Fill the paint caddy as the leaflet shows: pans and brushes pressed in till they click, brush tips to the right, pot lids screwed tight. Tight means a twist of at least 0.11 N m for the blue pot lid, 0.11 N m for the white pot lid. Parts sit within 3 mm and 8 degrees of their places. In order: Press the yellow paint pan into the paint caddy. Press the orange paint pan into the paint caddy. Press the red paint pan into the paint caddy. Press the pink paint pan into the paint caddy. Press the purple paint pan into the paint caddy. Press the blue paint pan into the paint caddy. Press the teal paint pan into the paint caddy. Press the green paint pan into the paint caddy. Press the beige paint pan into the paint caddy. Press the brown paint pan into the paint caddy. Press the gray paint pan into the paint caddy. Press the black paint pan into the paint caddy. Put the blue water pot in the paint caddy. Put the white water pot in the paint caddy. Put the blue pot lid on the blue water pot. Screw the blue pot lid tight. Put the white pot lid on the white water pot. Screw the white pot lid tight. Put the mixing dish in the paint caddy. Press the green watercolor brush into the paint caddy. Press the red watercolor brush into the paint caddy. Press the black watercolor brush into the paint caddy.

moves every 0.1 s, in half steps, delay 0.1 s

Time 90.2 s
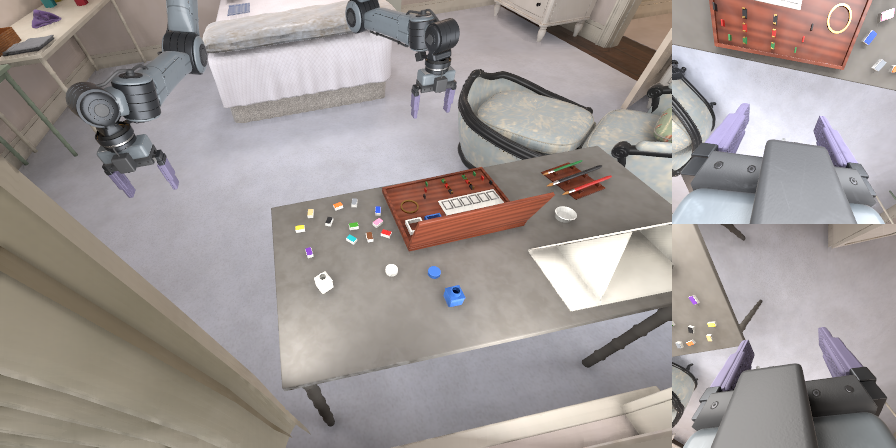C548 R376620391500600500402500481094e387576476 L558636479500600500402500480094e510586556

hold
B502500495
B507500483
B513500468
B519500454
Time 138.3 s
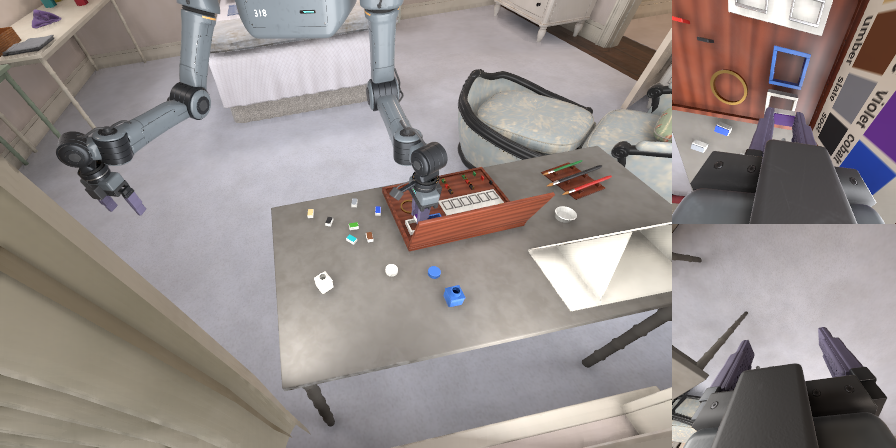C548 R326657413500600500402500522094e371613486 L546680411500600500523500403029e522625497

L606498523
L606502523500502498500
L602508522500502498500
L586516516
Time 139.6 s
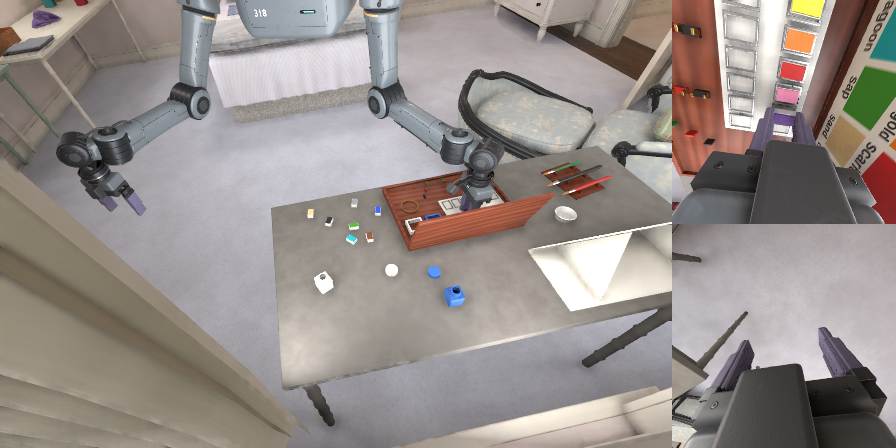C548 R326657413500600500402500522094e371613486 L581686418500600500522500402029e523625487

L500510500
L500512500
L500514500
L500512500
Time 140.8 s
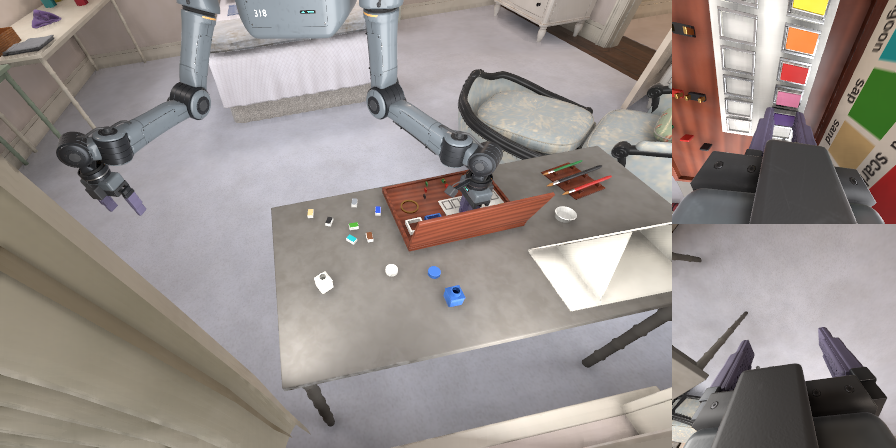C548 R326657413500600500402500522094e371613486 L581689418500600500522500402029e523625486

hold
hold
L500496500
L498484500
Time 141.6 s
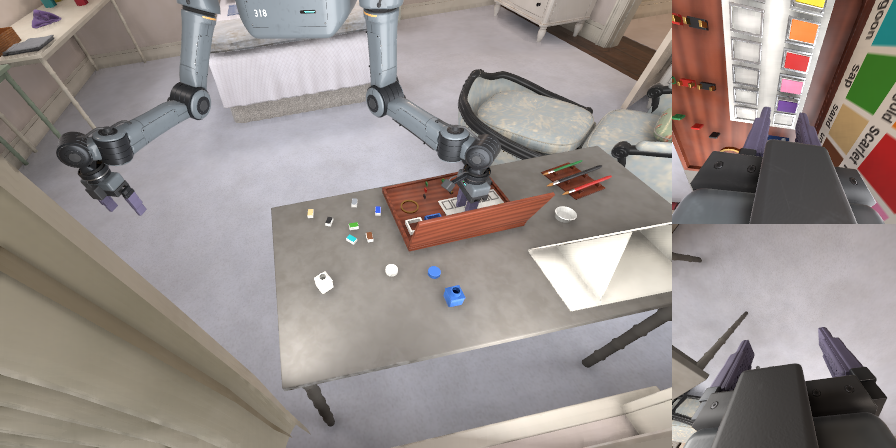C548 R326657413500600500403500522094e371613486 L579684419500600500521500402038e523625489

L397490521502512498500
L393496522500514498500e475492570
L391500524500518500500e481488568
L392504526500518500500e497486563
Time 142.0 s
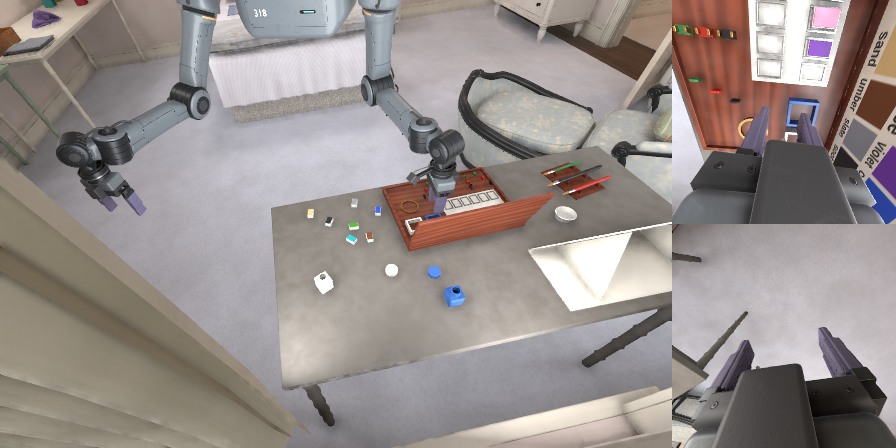C548 R326657413500600500402500522094e371613486 L554681424503600501510500401042e519624504

L394506526500518500500
L394508526500516500500
L397510525500516502500
L408508521499514504500
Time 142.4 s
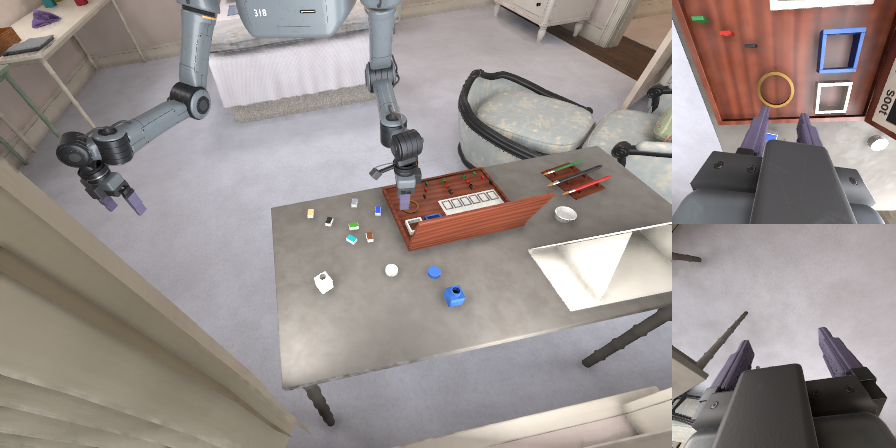C548 R326657413500600500403500522094e371613486 L531682429503600500497500400042e521621518

L421506516501510506500
L443504510
L464504507
L485502503500500502500
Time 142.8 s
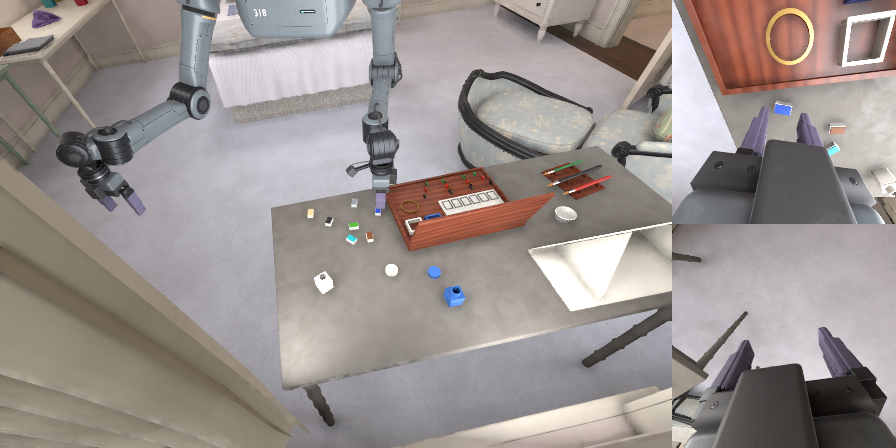C548 R326657413500600500402500522094e371613486 L515683433501600500491500400042e525619521

hold
hold
L500518500500502500500
L500536500
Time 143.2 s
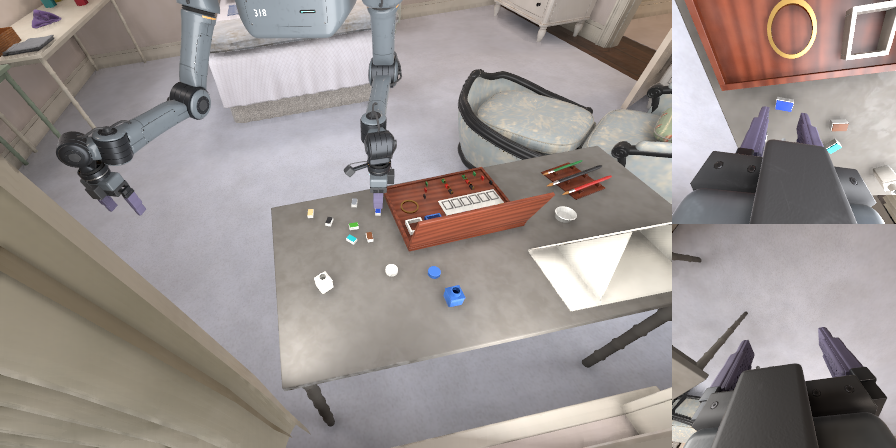C548 R326657413500600500403500522094e371613486 L514684433500600500491500400042e525619522

L500542500
L500536498
L500526498
L500516500500500500482
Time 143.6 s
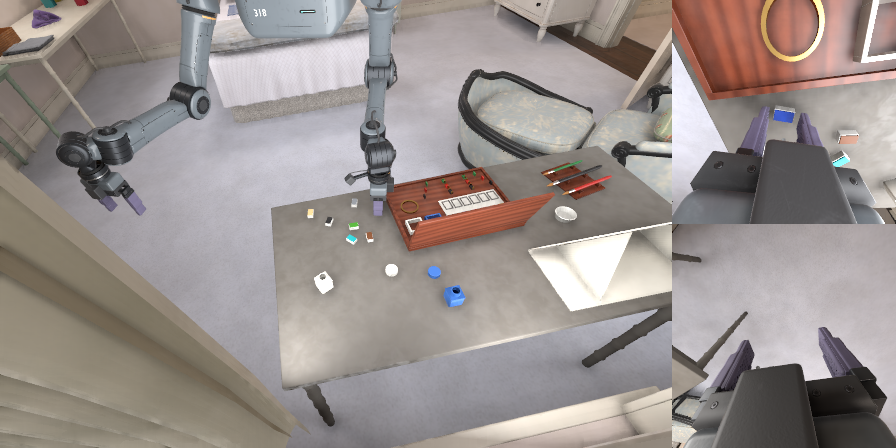C548 R326657413500600500403500522094e371613486 L514692433500600500490500400042e521620521

L500508502
L500504500
hold
hold
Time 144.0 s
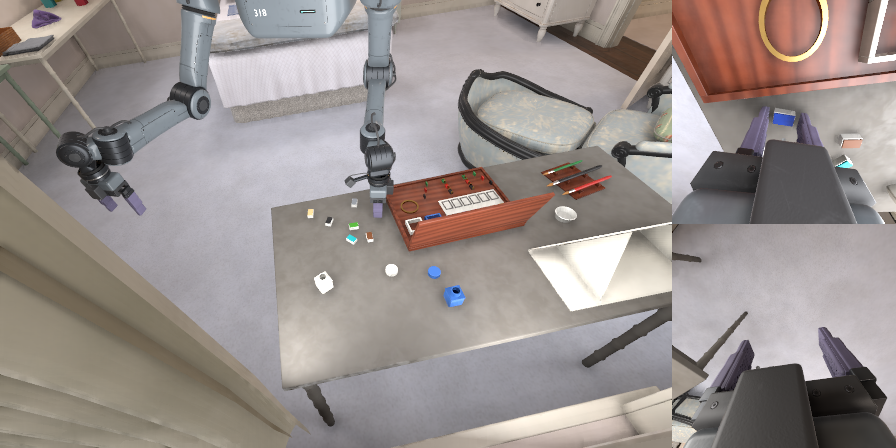C548 R326657413500600500402500522094e371613486 L514694433500600500490500400041e520620520

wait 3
L500500500500500500492
hold
hold
L502484500500500500490
L506468499
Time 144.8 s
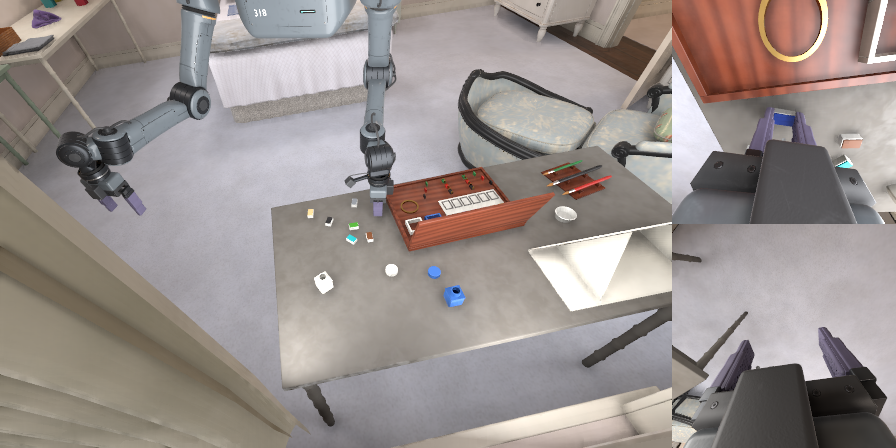C548 R326657413500600500402500522094e371613486 L514694433500600500490500400029e520620520

L530462492500496500500
L557462483500492500500
L578468478500488500500
L596476473500486498500
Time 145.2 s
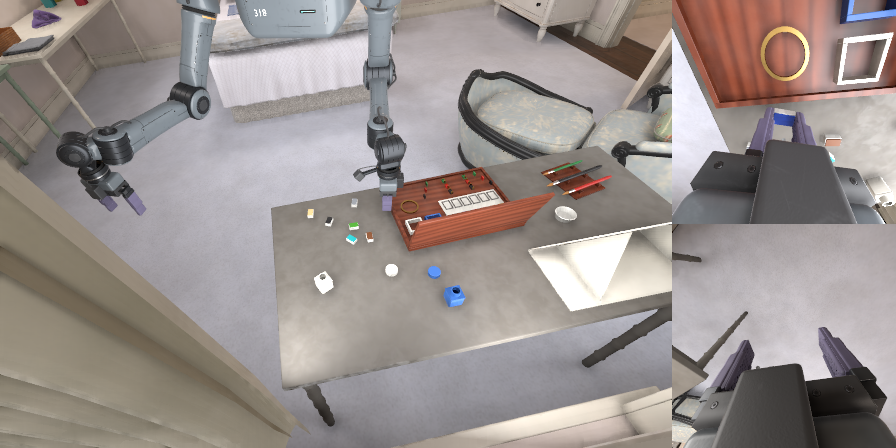C548 R326657413500600500402500522094e371613486 L521686431500600500493500400029e520620520

L602480471498484498500
L603480469498482498500
L602482471500482498500
L605486469500482498500
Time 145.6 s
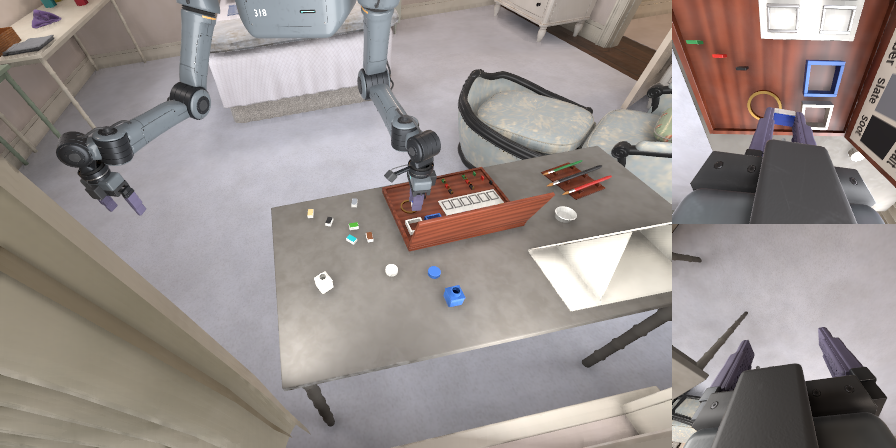C548 R326657413500600500402500522094e371613486 L545681424500600499507499400029e516623511

L602494471500484500500
L598502472500486500500
L583514477500488500500
L565524483500492500500
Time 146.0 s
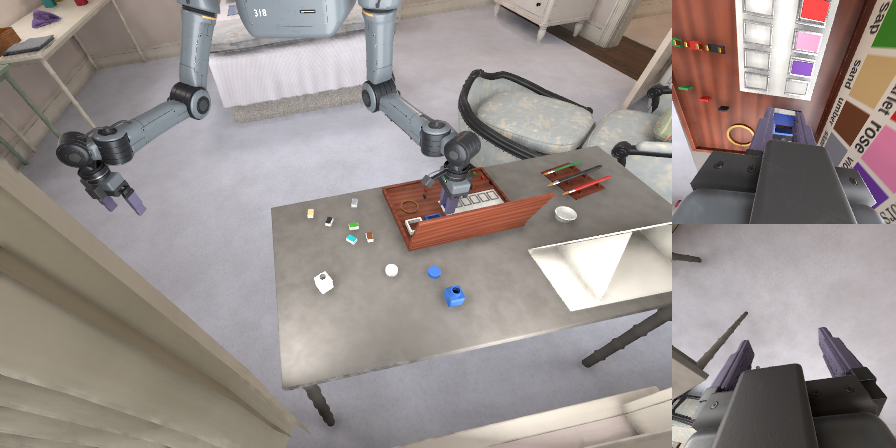C548 R326657413500600500402500522094e371613486 L567680418500600500519500402029e519625496

L534528493
L511526498
L500516500
hold
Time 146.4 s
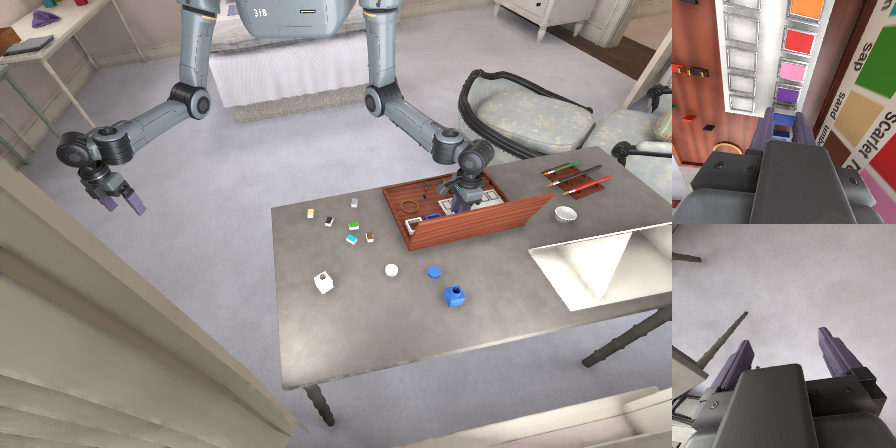C548 R326657413500600500402500522094e371613486 L574686417500600500521500402029e521625489

hold
hold
L500506502
L500510502
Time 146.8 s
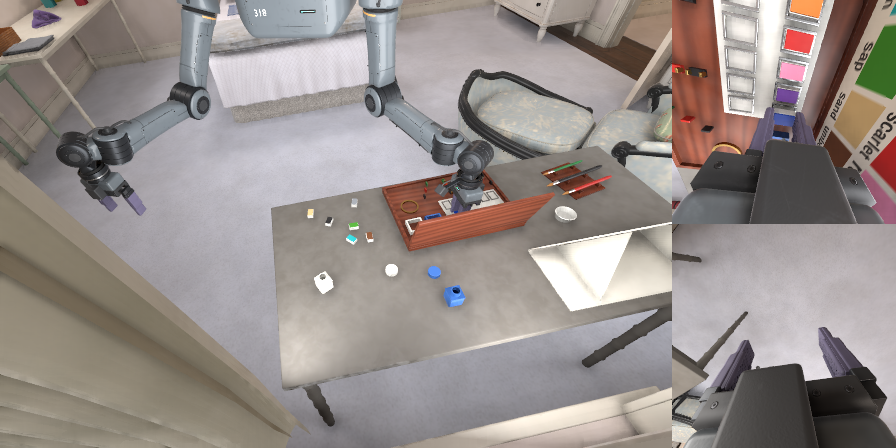C548 R326657413500600500402500522094e371613486 L574686416500600500521500402029e521625489

L500512500
L500512498
L500514500
L500512500
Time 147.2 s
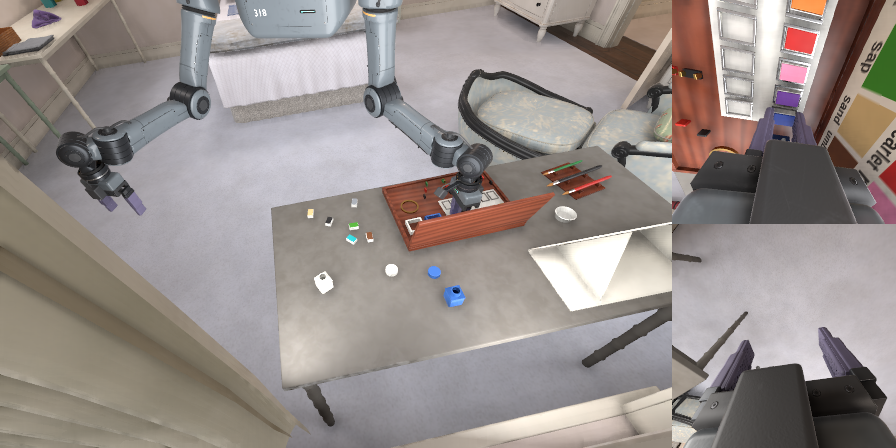C548 R326657413500600500402500522094e371613486 L574689417500600500521500402029e521625489

L500510500
hold
hold
L500506500
L500502500500500500514
L500502500500500500509
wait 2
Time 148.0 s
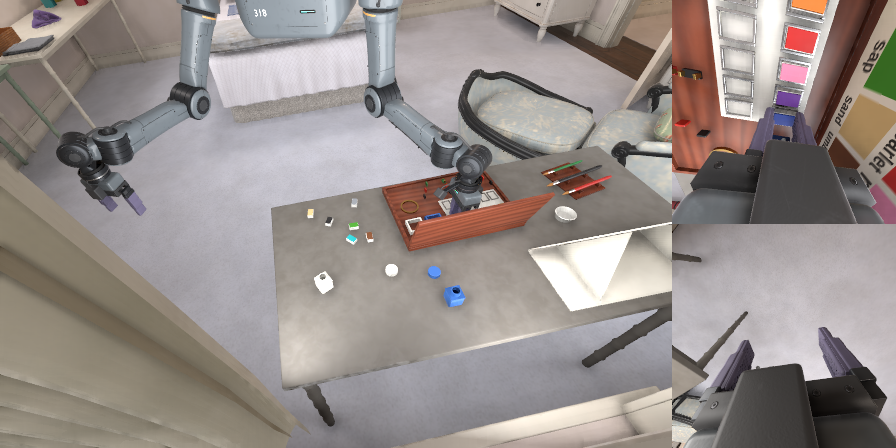C548 R326657413500600500402500522094e371613486 L574689417500600500521500402029e521625489

hold
hold
L500498500
L500486500
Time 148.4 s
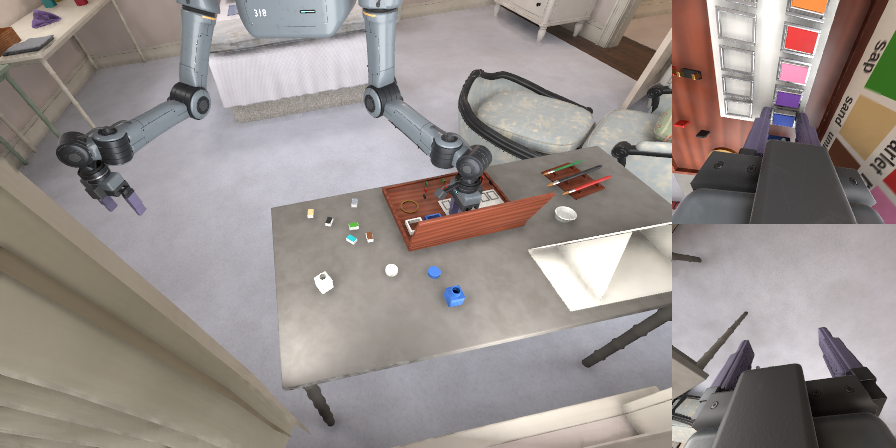C548 R326657413500600500402500522094e371613486 L574690417500600500521500402038e521625489

L498474500500498500500
L478468495500494500500
L453470492500492500504
L426480490500486498500
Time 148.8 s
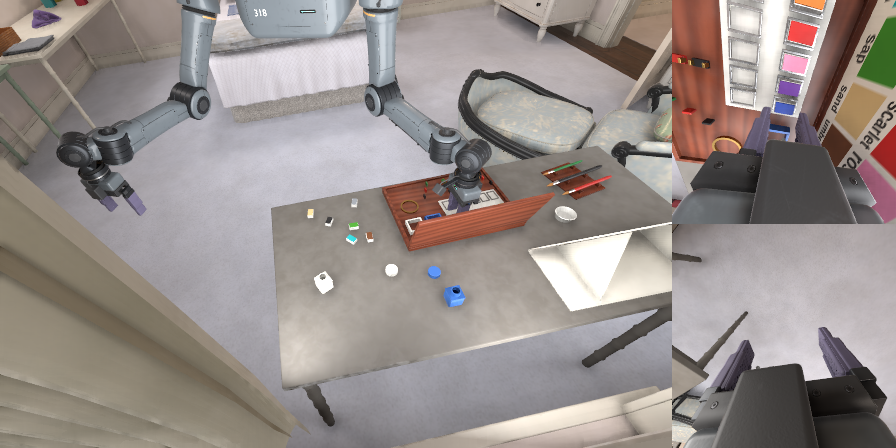C548 R326657413500600500402500522094e371613486 L572685416500600500523500403038e521625490

L406488488498480498500
L401494485498476500500
L399500483498474502500
L399502483500472502500
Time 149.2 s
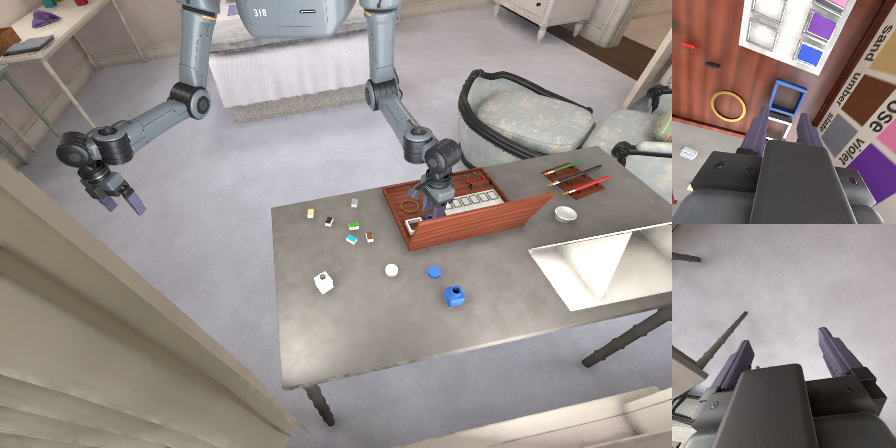C548 R326657413500600500403500522094e371613486 L550681413501600499539499408042e521625497

L399502483500472502500
L401504483500472502500
L401504483500472502500
L399504483500472500500
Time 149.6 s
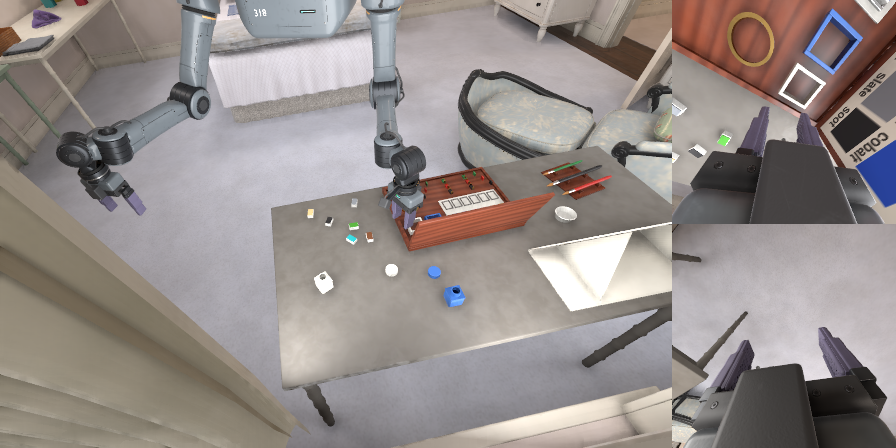C548 R326657413500600500402500522094e371613486 L528682409501600499558499419042e523625498

L399504483500474500500
L403504485502476502500e489502473
L404504488502478502500
L416502492502482502500
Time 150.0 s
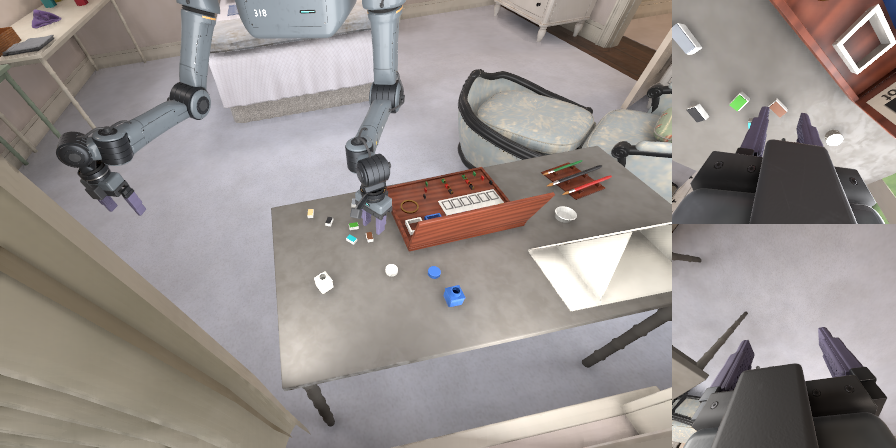C548 R326657413500600500402500522094e371613486 L506683406501600500573499432042e524625491

L432500492500488502500
L452500494500492502500
L470502498
hold
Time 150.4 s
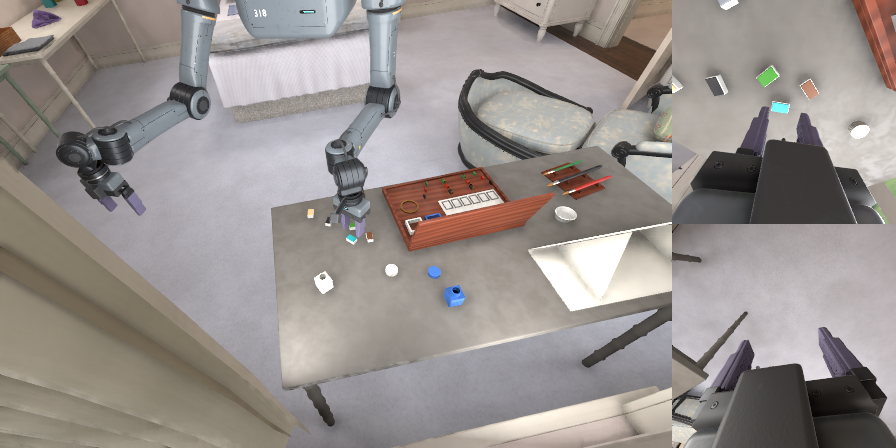C548 R326657413500600500402500522094e371613486 L493683404500600500579500438042e521625486

L498500500500500500500
hold
hold
L500518500
L500536500
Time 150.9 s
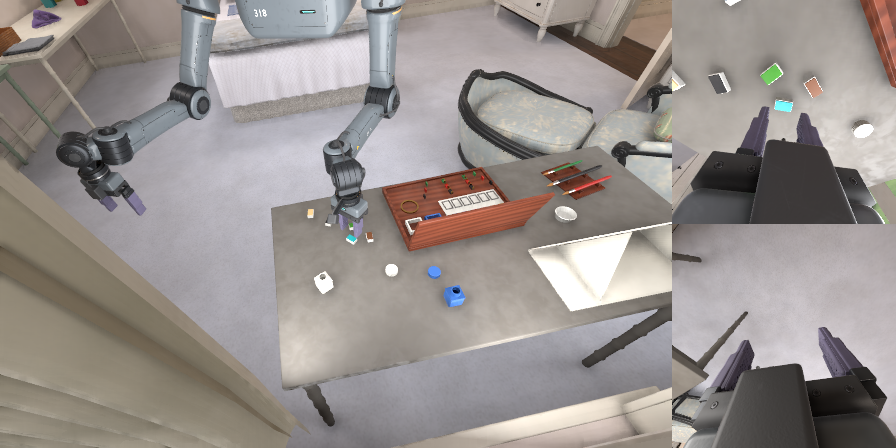C548 R326657413500600500402500522094e371613486 L492683404500600500579500438042e520625485

L500540502
L500536502
L500526500
L500516500500500500482
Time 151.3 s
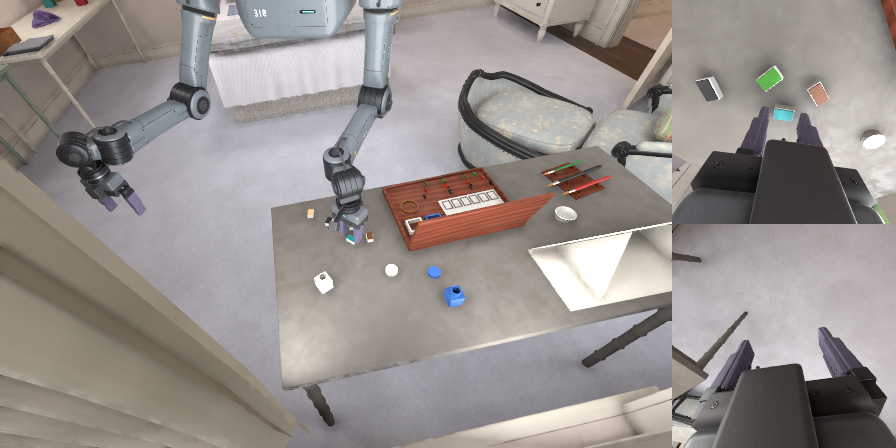C548 R326657413500600500403500522094e371613486 L492691404500600500579500438042e514625487

L500508498
L500504500
hold
hold
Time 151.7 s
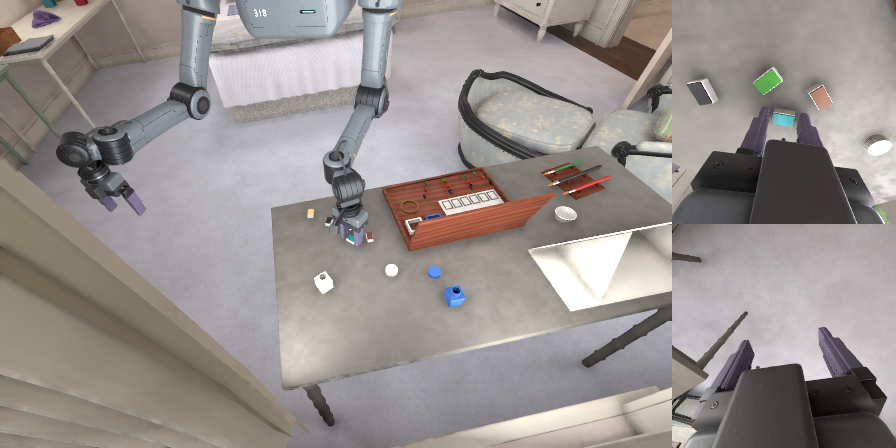C548 R326657413500600500402500522094e371613486 L492694404500600500579500438041e512625487

hold
hold
L500500500500500500492
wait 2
L500486500500500500490
L506470501
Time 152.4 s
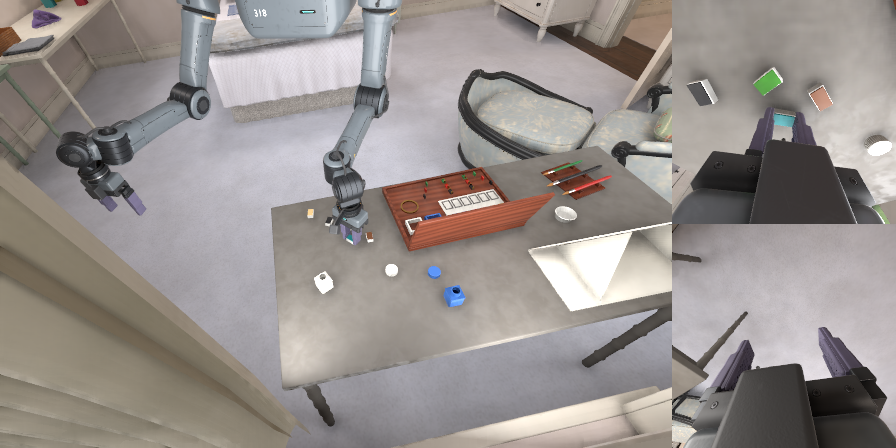C548 R326657413500600500402500522094e371613486 L492694404500600500579500438029e512625487

L535466509500504498500
L564468518500508498500
L587474525500510500500
L596482529500514500500
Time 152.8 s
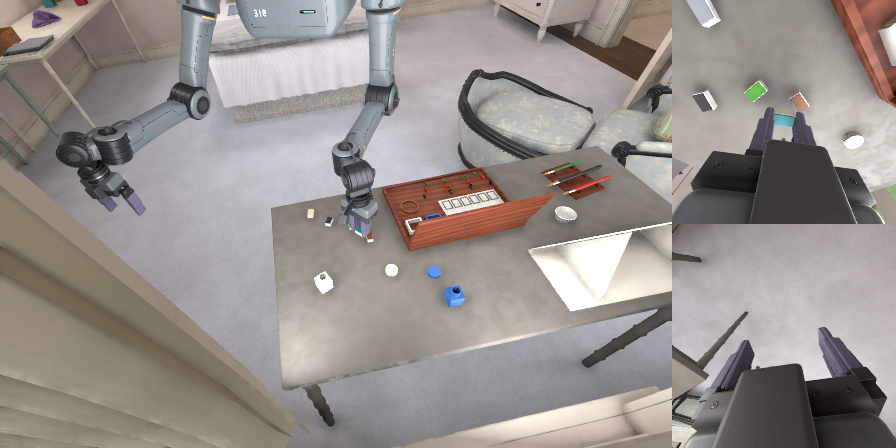C548 R326657413500600500402500522094e371613486 L501686407501600500576499435029e520625489

L600486530500516500500
L602488528500516500500
L602492530502518498500
L602492530502520498500
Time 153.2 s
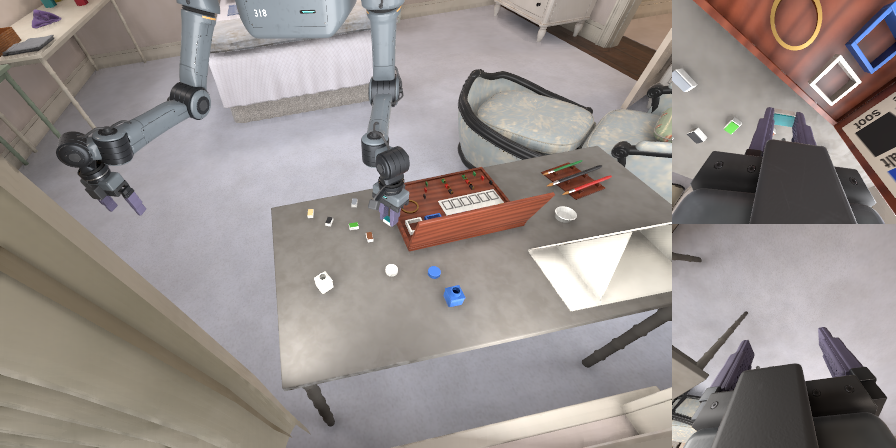C548 R326657413500600500402500522094e371613486 L524683413500600500568500426029e523625500

L602492530500520500500
L602492532500520500500
L601492534500520498500
L601490534500520498500
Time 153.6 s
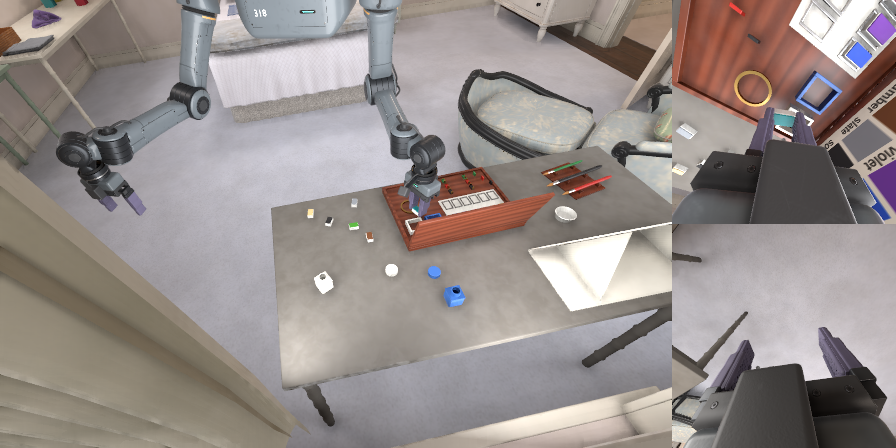C548 R326657413500600500403500522094e371613486 L546681420500600500555500417029e520624505

L601492534500520500500
L599494533500520500500
L599496533500520500500
L602496532500520498500
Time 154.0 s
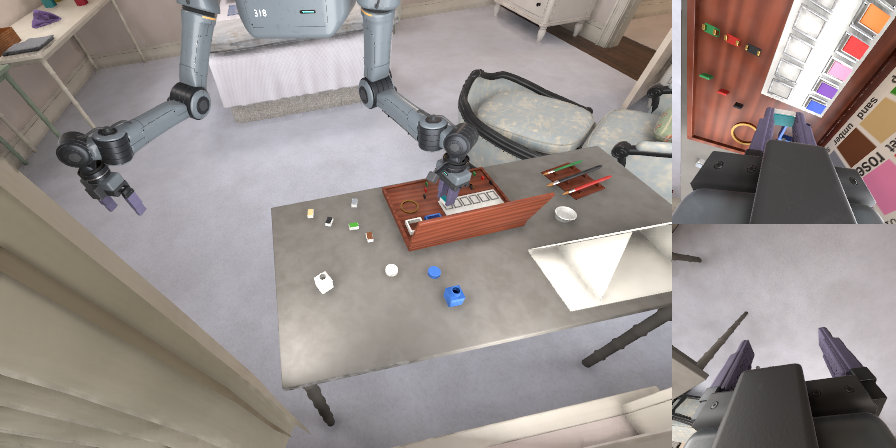C548 R326657413500600500402500522094e371613486 L569680428499600500541500409029e517625502

L604498532500518498500
L604498532500516498500
L602502530500516500500
L598508529500514500500
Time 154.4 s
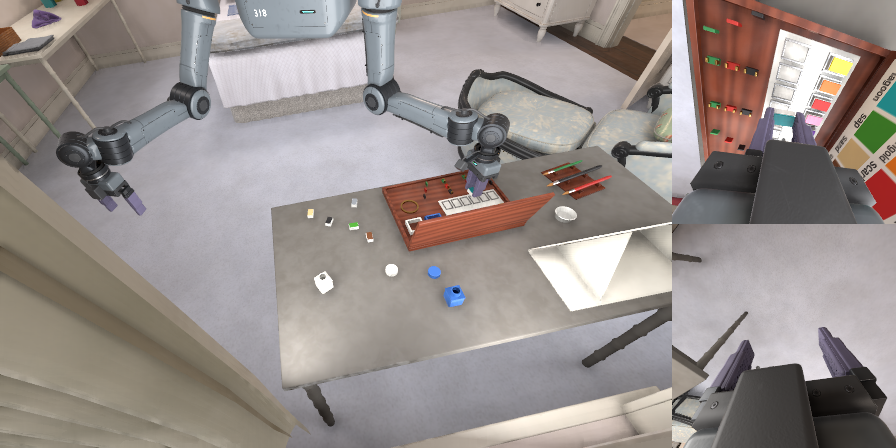C548 R326657413500600500402500522094e371613486 L591680436500600500528500404029e521625494

L583516524500510498500
L564522518500506498500
L532526511500504500500
L511524504
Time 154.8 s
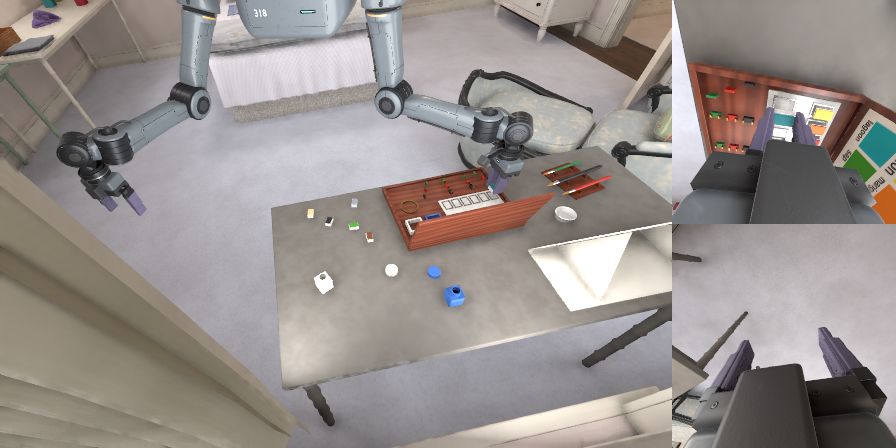C548 R326657413500600500402500522094e371613486 L608684440499600500522500402029e530624486

L500516500
hold
L500500500
hold
L500500500
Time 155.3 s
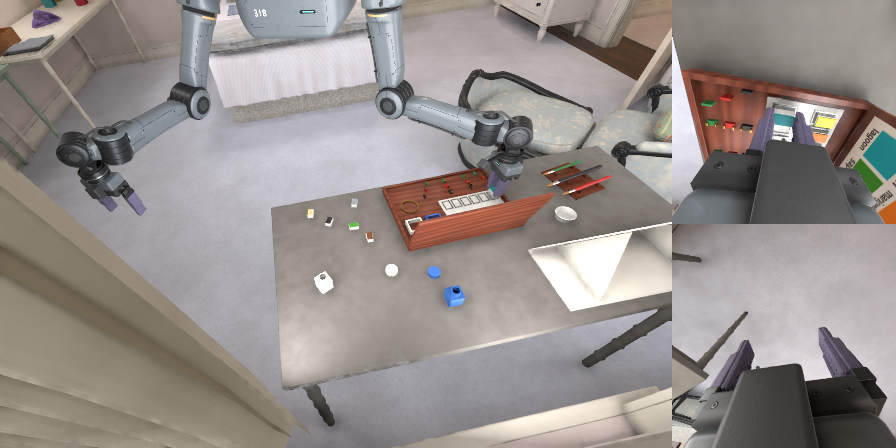C548 R326657413500600500402500522094e371613486 L608686441500600500521500402029e530624485

L500504500
L500508500
L500510500
L500512498
L500514498
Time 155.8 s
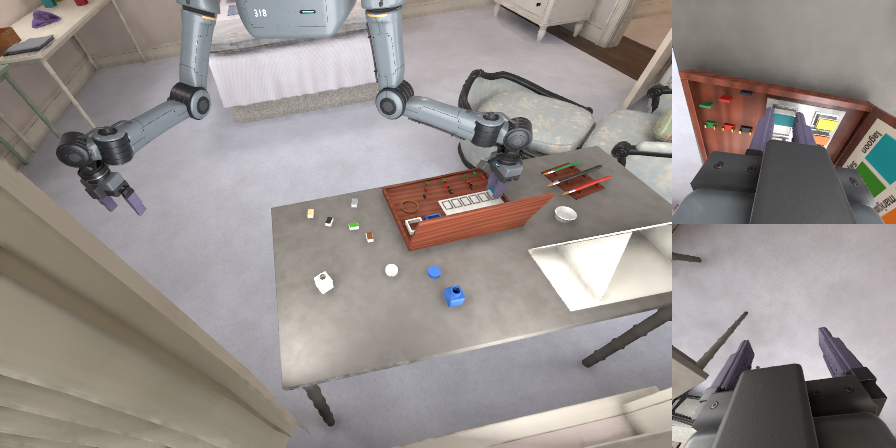C548 R326657413500600500402500522094e371613486 L608688441500600500521500402029e530624484

L500512500
L500510500
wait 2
L500506500
L500502500500500500514
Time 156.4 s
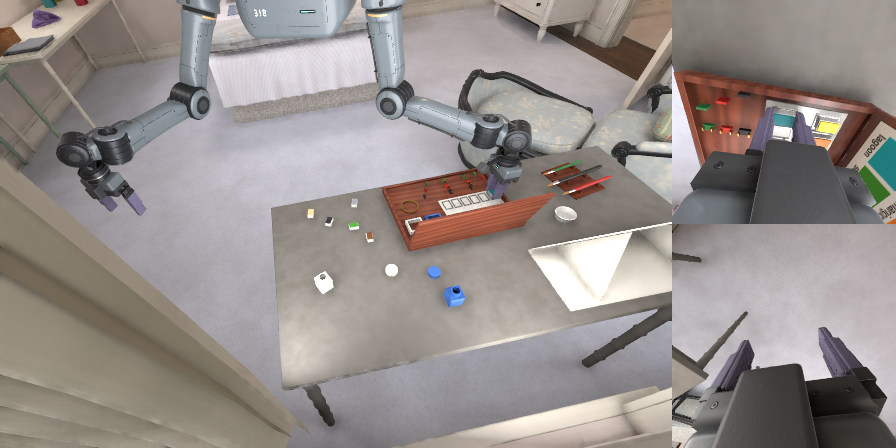C548 R326657413500600500402500522094e371613486 L608689441500600500521500402029e530624484

L500502500500498500509
hold
hold
L500498500
L500484500
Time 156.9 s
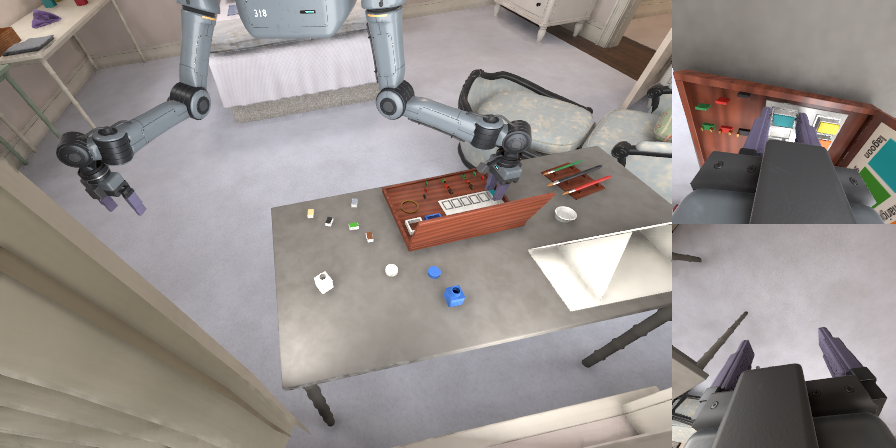C548 R326657413500600500402500522094e371613486 L608690441500600500522500402038e530624484

L494470499500502500500
L473460494500510500500
L445458488500520498504
L420468483502528498500
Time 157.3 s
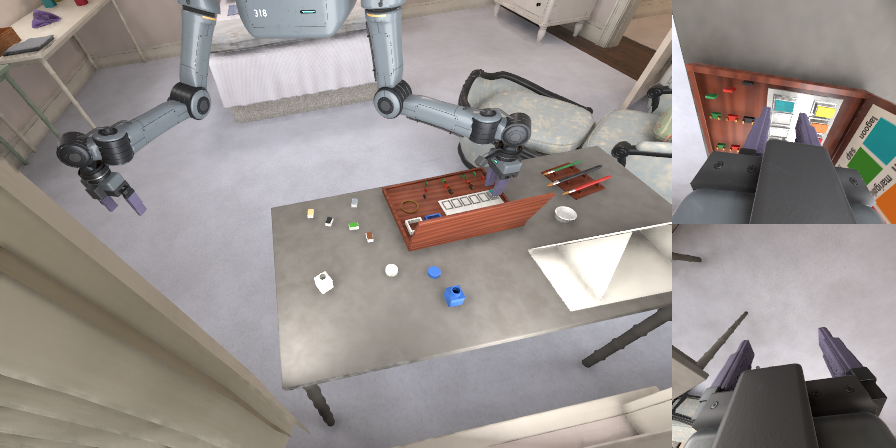C548 R326657413500600500402500522094e371613486 L605682439500600500516500401038e529625486

L404480480502534500500
L402488479500538500500
L407494478500538500500
L410498479502538500500e465496531
